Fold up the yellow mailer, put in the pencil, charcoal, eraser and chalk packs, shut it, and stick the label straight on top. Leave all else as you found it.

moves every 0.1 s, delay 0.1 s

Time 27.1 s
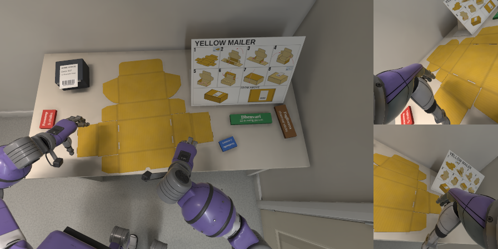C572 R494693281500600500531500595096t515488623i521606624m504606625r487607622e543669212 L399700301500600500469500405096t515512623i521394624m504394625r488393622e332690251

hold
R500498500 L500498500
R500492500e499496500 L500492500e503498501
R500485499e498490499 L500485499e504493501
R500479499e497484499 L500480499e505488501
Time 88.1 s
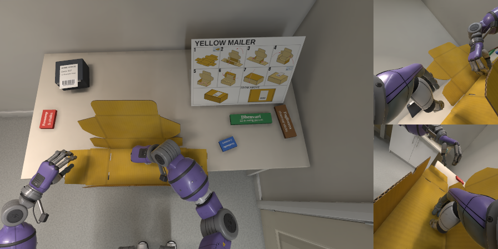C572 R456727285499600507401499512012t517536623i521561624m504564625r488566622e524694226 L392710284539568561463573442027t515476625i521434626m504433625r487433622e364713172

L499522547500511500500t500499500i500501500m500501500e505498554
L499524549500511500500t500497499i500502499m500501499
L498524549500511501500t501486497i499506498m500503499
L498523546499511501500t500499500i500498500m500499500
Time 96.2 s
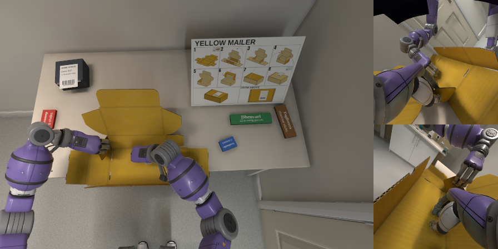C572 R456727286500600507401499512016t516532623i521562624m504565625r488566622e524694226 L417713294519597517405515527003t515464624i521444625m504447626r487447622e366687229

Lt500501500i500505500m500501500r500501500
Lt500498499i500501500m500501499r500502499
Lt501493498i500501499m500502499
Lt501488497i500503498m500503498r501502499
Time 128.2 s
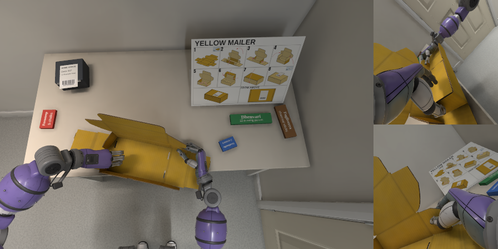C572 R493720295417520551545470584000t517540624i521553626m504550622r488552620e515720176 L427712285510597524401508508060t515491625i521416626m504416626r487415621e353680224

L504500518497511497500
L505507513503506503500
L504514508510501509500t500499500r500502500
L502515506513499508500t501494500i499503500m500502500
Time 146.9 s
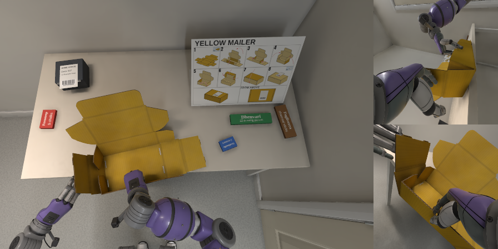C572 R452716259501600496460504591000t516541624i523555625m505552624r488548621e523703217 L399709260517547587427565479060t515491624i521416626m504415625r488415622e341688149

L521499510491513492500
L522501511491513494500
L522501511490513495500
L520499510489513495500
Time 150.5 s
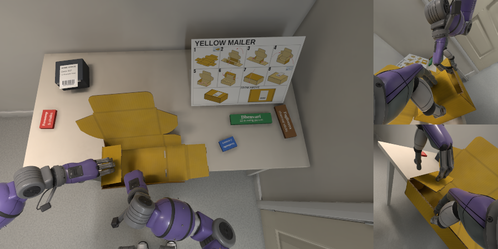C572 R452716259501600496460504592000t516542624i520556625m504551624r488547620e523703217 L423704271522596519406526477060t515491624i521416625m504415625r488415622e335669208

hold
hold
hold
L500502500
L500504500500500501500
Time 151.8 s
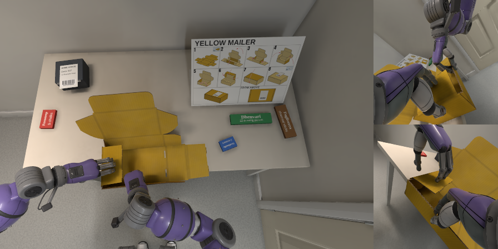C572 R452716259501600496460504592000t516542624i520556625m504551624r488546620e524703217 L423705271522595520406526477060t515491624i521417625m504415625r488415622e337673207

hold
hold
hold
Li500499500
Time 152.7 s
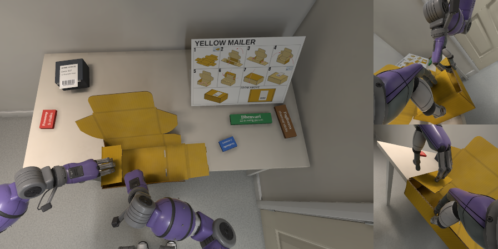C572 R452716260501600497460503592000t515542624i520556625m504551624r488546620e524703217 L423705271521596520406526477061t515491624i520415625m504415625r488415622e337673207

R501500502501500500500t499507498i500495499m500499500r500499500 Li501500500
Rt500499500i500501500m500501500r500500499 Li501501500
Rt500499500i499501500r500501499
Rt500499499i499502499m500502499r500502500
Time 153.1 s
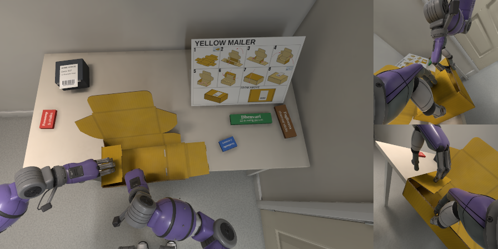C572 R452716261501600498460502592000t516539625i520557626m504552624r488547620e524703217 L423705271521596520406526477061t515491624i521415625m504415625r488415622e336673207

Rt500498500i500502500m500503500r500503500 Li501502500
Rt499494500i500507500m500507501r500509501
Rt499491500i501507500m500509501r500510501
Rt499493500i501504500r500509501
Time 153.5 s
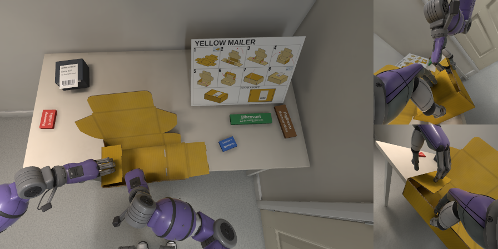C572 R453716261501600498460502592009t515535624i520561626m504557625r488553620e524703216 L423705271521596520406526477061t515491624i521415625m504415625r488415622e336673207

Rr499508501
Rt500499500r499506501 Li500502501
Ri500499500
R500496499t500497500i500502500m500503500r500504500
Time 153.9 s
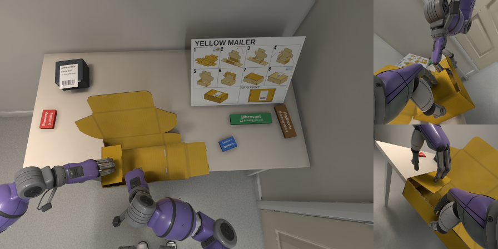C572 R453716261501600498460502592018t515530624i521564626m504563625r487563621e524703216 L423705271521596520406526477061t515491624i521415626m504415625r488415622e336673207

R501484497503503502500m500504500r500504500
R503474497506504502500i500503500 Li501502500
R508473500506501500500t500495500i500505500m500505501r500505500
R515478505505497498500m500504500
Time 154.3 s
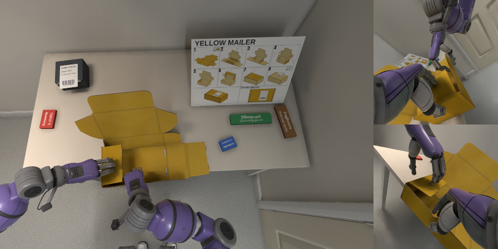C572 R453709260499600504463496593024t515527624i521566626m504566625r487567622e524701218 L423705271522596520406526477061t515491624i521415626m504415625r488415622e336673207

R524484513504491495500m500503500 Li500502499
R530490518503486492500
R535492520503484491500
R534493520503485491500
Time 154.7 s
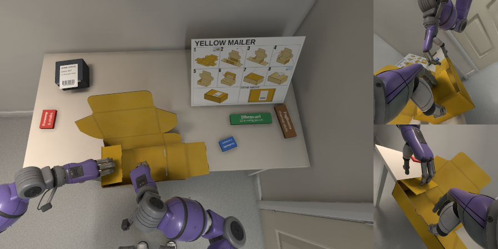C572 R465702266507599510449495586031t515524624i521570626m504570625r487571621e536694219 L423705271522596520406526477060t515491624i521416625m504415625r488415622e336673207

R530494519503485491500
R526495517502486492500
R521497514500493498500
R519498513498500504500
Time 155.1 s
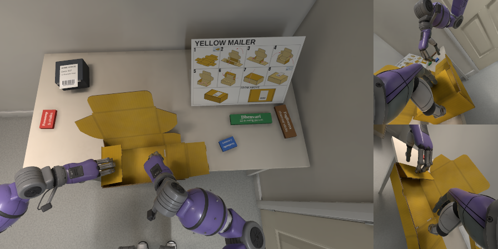C572 R477700274516597516432499573032t515523624i521570626m504570625r487571621e545687217 L423705271522596520406526477060t515491624i521416625m504415625r488415622e336673207

R515500511496506509500 Li500502501
R514501511494510511500
R512501510493512512500
R511501510494512513500
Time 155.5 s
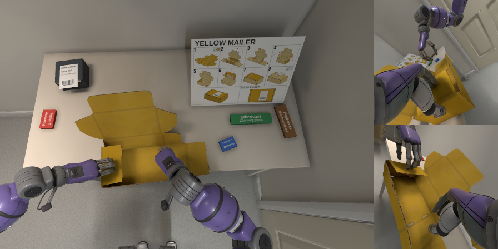C572 R484700278504600508440496580032t515523624i521570626m504570625r487571621e548687214 L423705271522596520406526477060t515491624i521416626m504415625r488415622e336673207

R511502509494511513500 Li501501500
R510502509494511513500
R510503509494512513500
R509503509494512513500
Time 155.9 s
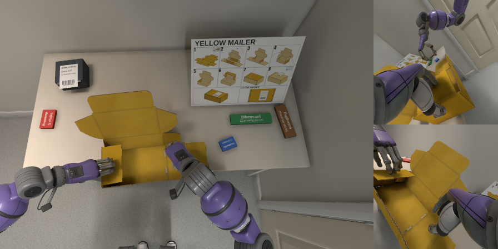C572 R487700282485599500456493589032t515523624i521570626m504570625r487571621e549689210 L423705271522596520406526477060t515491624i521416626m504415625r488415622e336673207

R509503508494511512500
R509503508493511512500
R509503508494511513500
R508504507494512513500
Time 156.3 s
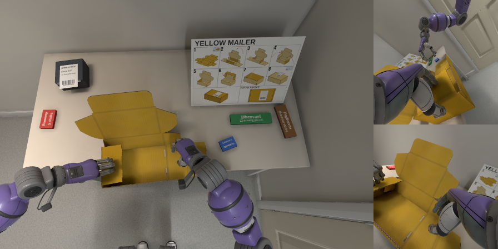C572 R490701285466594495473496596032t515523624i521570626m504570625r487571621e549691207 L423705271522596520406526477060t515491624i521416626m504415625r488415622e336673207

R508504507494512512500 Li500501499
R508503508494511513500
R508503508494511513500
R509504507493511513500 Li500501500
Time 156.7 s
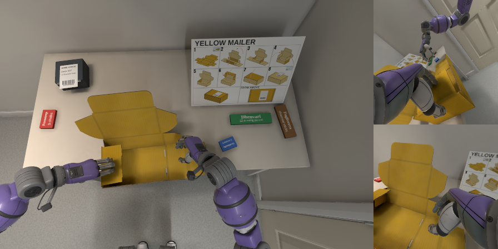C572 R493703288447585494490501599032t515523624i521570626m504570625r487571621e548694204 L423705271521596520406526477060t515491624i521416625m504415625r488415622e336673207

R509504507494511512500
R508504507494512512500
R508504507494512512500 Li500501501
R508504507494511513500
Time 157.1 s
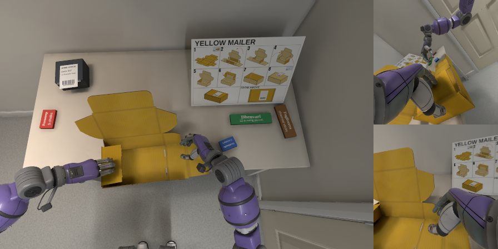C572 R496704291432573497506510599032t515523624i521570626m504570625r487571621e547697202 L423705271521596520406526477060t515491624i521416625m504415625r488415622e336673207

R508504507494511513500
R507505507493511513500
R507506508493512513500
R506507509494512512500
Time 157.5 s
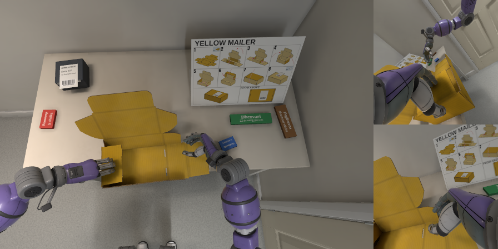C572 R499705295419558503519522596032t515523624i521570626m504570625r487571621e544700200 L423705271521596520406526477060t515491624i521416626m504415625r488415622e336673207

R504509510494511512500
R502512514495510511500
R496520520497506506500
R492524524
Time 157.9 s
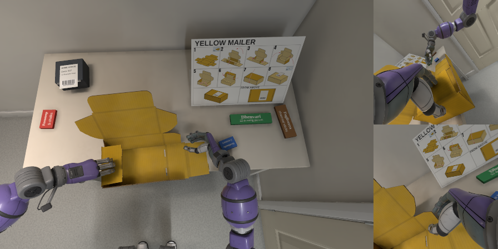C572 R500709300411545512529533590032t515523624i521570626m504570625r487571621e539703201 L423705271521596520406526477060t515491624i521416626m504415625r488415622e336673207

R493516517
R497505506
hold
Li500500499
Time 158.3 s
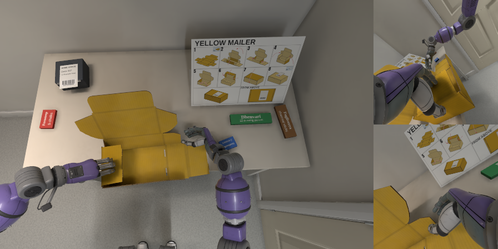C572 R498714306411544512529533590032t515523624i521570626m504570625r487571621e537704205 L423705271521596520406526477060t515491624i521416626m504415625r488415622e336673207

R498501501499499499500t500501500i500499500m500499500r500499500
R491503505498496494500
R483505509496494489500t500504500i500496500m500497500r500497500
R480506507497495491500t501505499i500497499m500499500r500496500
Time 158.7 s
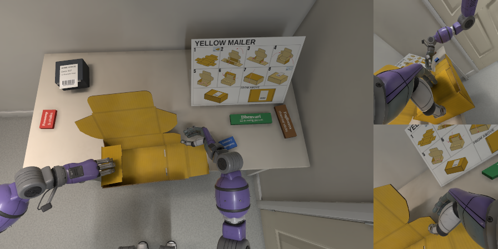C572 R496716307414550508527534590030t515524624i521569626m504569625r487570621e536702209 L423705271521596520406526477061t515491624i521416625m504415625r488415622e337673207

R480507502498497495500t501515496i500491498m500496499
R481508497t500501500i500498500m500499500 Li500501501
R483506497t501510498i500494499m500497499
R489504498t499494502i500503501m500499501
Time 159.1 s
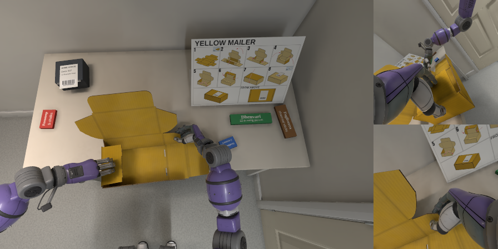C572 R487719307417556503526534590017t515533623i521563625m504566625r487566621e532703211 L423705271521596520406526477061t515491624i521416625m504415625r488415622e337673207

Rt500504499i500497499m500498500
Rt499493502i500504501m500500501
Rt500500501i500499501m500497500r500497500
Rt500501501i500498501m500495500r500495500
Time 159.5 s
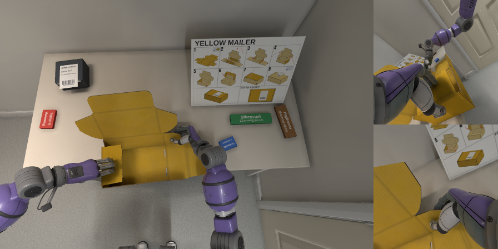C572 R486719307417555503526534590018t515531624i521564625m504565625r487565621e532703211 L423705271521596520406526477060t515491624i521416626m504415625r488415622e337673207

Rt500504500i500495500
Rt500504500i500494500m500495500r500495500
Rt500504500i500494500m500495500r500495500 Li499501500
Ri500494500m500495500r500495500
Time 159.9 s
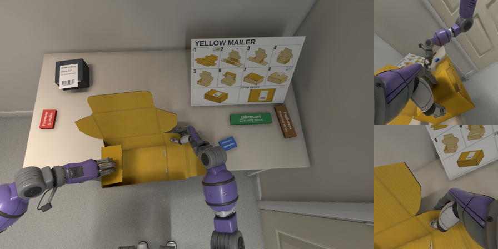C572 R486719307417555503526534590007t515536624i521557626m504558625r487559622e532703211 L423705271521596520406526477061t515491624i521416626m504415625r488415622e336673207

Rt500504500i500494500m500495500r500495500
R500501500t500499500i500495500m500495500r500500499
Rt500501500i500498500m501500500r500499500 Li500501500
Rt501514495i499492496m501497498r500498499
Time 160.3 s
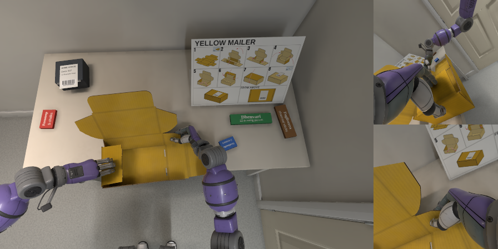C572 R486719307417555503526534590002t515535625i521552626m504553626r487557621e532703211 L423705271521596520406526477060t515491624i520416626m504415625r488415622e337673207

Rt503527488i499486492m501495496r501497499
Rt504535483i499484491m500492496r501495498 Li501500500
Rt504533483r501497499
Rt504532485i498483492m500491496
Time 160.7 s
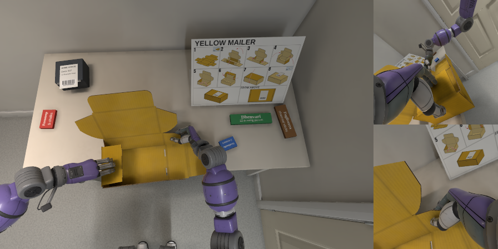C572 R485719307417555503526534590000t515539623i519551625m504553624r488556621e532703211 L423705271521596520406526477061t515491624i521415625m504415625r488415622e336673207

Rt504531485r500496498
Ri500482491
Rm501490495r500495498 Li501501500
L500498500
L500495500
L501494500
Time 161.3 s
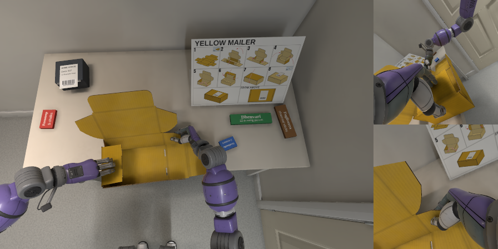C572 R486719307417555503526534590000t515539624i520551625m505553624r487555621e532703211 L422704271521596520406526477060t515491624i521416625m504415625r488415622e336673207

R501500500501501500500 L501495500
R501500498507501500500 L500497500
R500500495512500501500 Li500499500
R500500494515500502500 Li499499500
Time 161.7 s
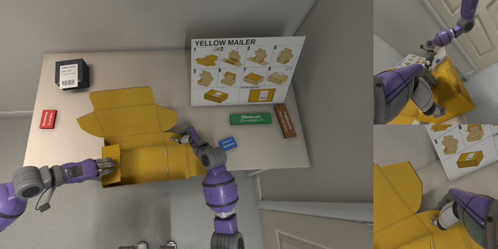C572 R486719307417555507527528592000t515540624i520552625m505552624r488554620e532705207 L423702271521596520406526477060t515491624i522417625m504415625r488415622e336672208

R500500495516500503500t503529485i499479490r500499500
R500500495516500503500
R499500495515500502500
R499501495516500502500 Li500499500
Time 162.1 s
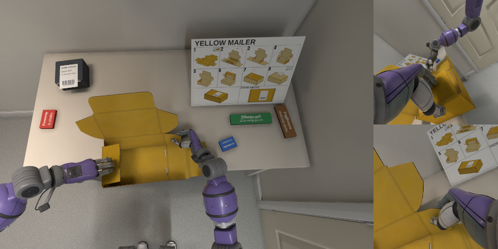C572 R486719305415550519526508596000t516540623i521553626m505552624r488553620e532709198 L423702271521596520406526477060t515491624i521417625m504415625r488415622e336672208

R499502495516500503500t502528486r501498500 Li500499500
R500502495517500503500
R500503495517500502500
R500504495517500502500 Li501499500
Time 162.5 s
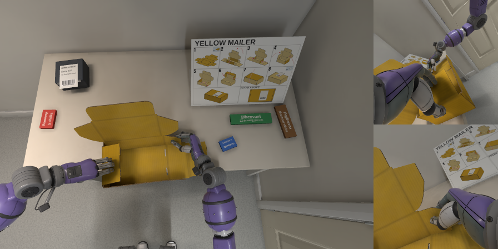C572 R486719303414541529526486596000t517540623i521553626m505551624r488551620e530712192 L423702271521596520406526477060t515491624i520416625m504415625r488415622e336672208

R500504496515501502500 Li501499500
R500503499509501502500e491505494
Rt500528486i498477489m500493497r500499500 L501500501
hold
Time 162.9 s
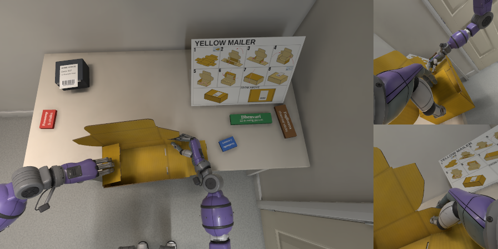C572 R487719302413534536526470592000t517540623i521553626m505551624r489550620e527714189 L422702271521596520406526477061t515491624i521415625m504415625r488415622e336672208

hold
L503508505500504500500
L507515510500507501500
L508517513500508502500
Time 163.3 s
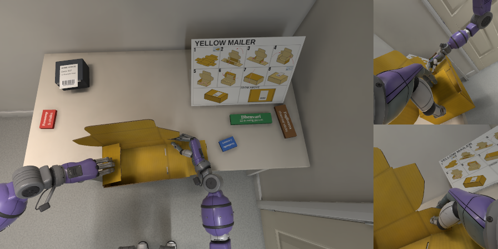C572 R487719302413534536526470592000t517541623i521553626m504551624r489550620e527714189 L424704272522596519405526481061t515491624i521415625m504415625r488415622e339674210

Rt499528486m500493496r500499499 L507515512501506504500
R499502500 L505513509503503508500
L503512507505500513500
L503514507507498515500i500501500
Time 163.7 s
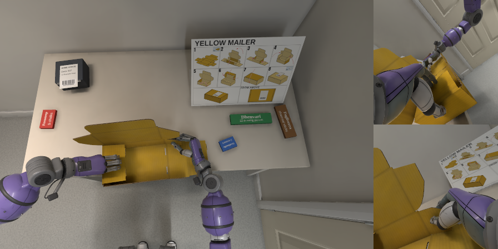C572 R487719302413534536526470592000t517541623i520553626m504551624r488550620e527714189 L426710276515597521402518488061t515491624i521414625m504415625r488415622e344676216

L502516508509498515500t500498500i500503500m500502500r500502500
L500516507509499512500t500493500i499504500
L498514507510500508500t501485499i499508500m500504500r500505500
Rt498527486i498477488 L497512507510500504500t501493500i500503500m500501500r500505500
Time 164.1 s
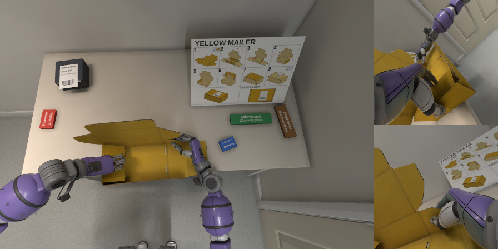C572 R487719302413534536527470592000t517541623i520553626m504551624r488550620e527714189 L426716280496594533401500487056t515488624i521417625m504417625r488417622e346678218

L496510506510500502500t501492500i500505500m500503500r500506500
L496509507511500501500t500492500i500505500m500503500r500505500
L496507507511500501500t500491499i500506500m500504500
L496506507510500501500t500490498i500507499m500504499r500503500e496502493
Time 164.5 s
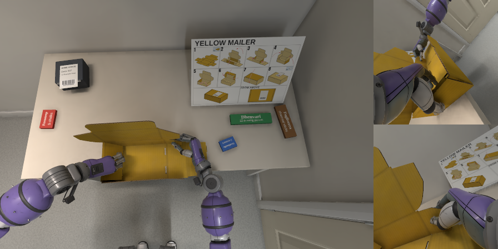C572 R487719302413534536527470592000t517540623i522553626m504551624r488550620e527714189 L424720283493588547401499487047t515483624i521422625m504421625r488423622e345680214

L496506506510500501500t501488498i500507499m500505499r500503500e496501493
L496505504t502488498i500507499m500505499r500504500
L496504502t503487498i499507499
Rt497527487i497477489 L497503501t503487498i499508499m500503500r500503500
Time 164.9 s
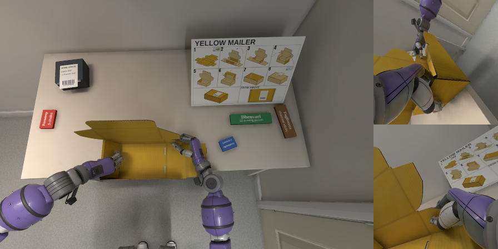C572 R487719302413534537527470592000t517541623i522553626m504551624r488550620e527714189 L422721285492582556401499487036t514477623i521426625m504426624r488427622e343680212

L497503500500500500500t502488498i499509499m500503500
L497503500t502487498i500509499m500504500r500503500
L497502500t502487497i500509498m500504499r500503500
L497501500t503486497i500509498m500505500r500504500
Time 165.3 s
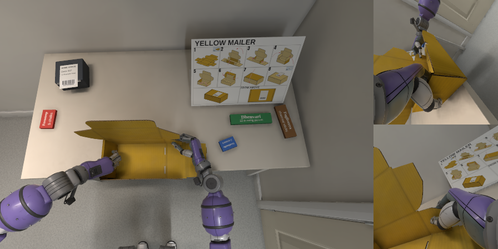C572 R487719302413534537527470592000t516540623i521553626m504551624r488550620e527714189 L420722285491582557401498487024t514470623i521432624m504430624r488431622e342680211

L498501500t503486497i500510498m500505500
L497501499t503486496i500511497r500503500
L497501500t503484495i500513497m500505499r500503500
Lt503483494i499515496m500507498r500503500
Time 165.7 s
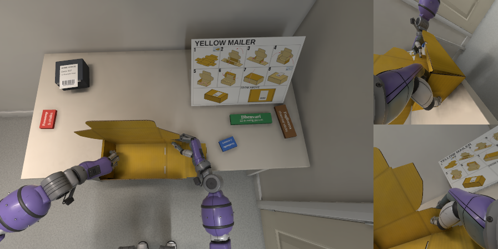C572 R487719302413534536527470592000t516540623i521553626m504551624r488550620e527714189 L419722285492582557401499487019t514467623i521433625m504433625r488434622e342679210

L499502502t503482494i499516496r500503500
Rt496527487i498476488m501492496 L500502502t503481493i499516495m501507497r500504499
Lt504479493i500516495m501507498r500504499
Lt504477492r500504499
